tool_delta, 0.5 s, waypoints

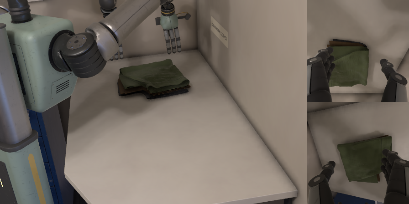R 32 612 1704, 3 97 23, 16 22 -96, 117, tips 0 -68 145, 23 67 147, 0 67 147, -23 67 146. L -228 637 1713, -1 100 7, -20 -7 98, 117, tips 0 67 145, 23 -67 147, 0 -67 147, -23 -67 147. Base. Camera 815, -4 47 88, 100 8 0

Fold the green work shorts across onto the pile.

R496560454496499511509t500493500i500506500m500507500r500506500 L532491477499499506509t500508500i500494500m500493500r500493500 B500500500
